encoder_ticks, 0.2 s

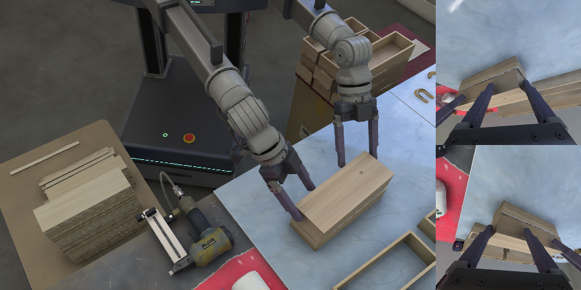R joints -36 194 213 23 -62 -43, 748 434 340, 18 56 -81, -96 29 -1, 70. L joints 36 76 73 9 -55 -17, 620 550 339, 54 23 -81, -38 92 1, 65. Torso joints 514. Camera 1214 327 1113, -60 -10 -80, -16 99 0
1642,194,213,2314,1344,1555,70,2460,76,73,2151,1419,1855,65,514

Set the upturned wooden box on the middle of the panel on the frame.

1648,195,214,2327,1337,1544,80,2473,75,72,2174,1417,1834,80,513
